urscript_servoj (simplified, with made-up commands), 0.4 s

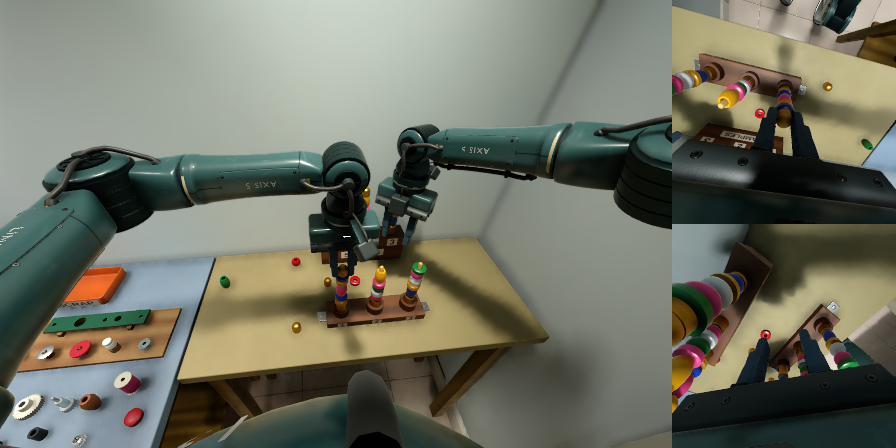R joints 100 15 -115 65 -65 76 73, 548 -83 932, -9 5 -99, -49 -87 0, 40. L joints 87 21 -88 100 -93 91 -89, 423 29 949, 0 0 -100, -21 98 0, 20. Torso joints 393. Base. Camera 113 9 1329, 75 8 -65, 11 -99 0
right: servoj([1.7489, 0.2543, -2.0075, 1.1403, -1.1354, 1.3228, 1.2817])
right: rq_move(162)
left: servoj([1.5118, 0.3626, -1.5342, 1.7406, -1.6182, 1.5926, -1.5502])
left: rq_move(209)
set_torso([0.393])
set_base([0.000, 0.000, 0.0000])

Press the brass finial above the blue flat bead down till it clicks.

left: servoj([1.5208, 0.3628, -1.5271, 1.7417, -1.6082, 1.6013, -1.5494])
left: rq_move(255)
set_base([0.000, 0.000, 0.0004])
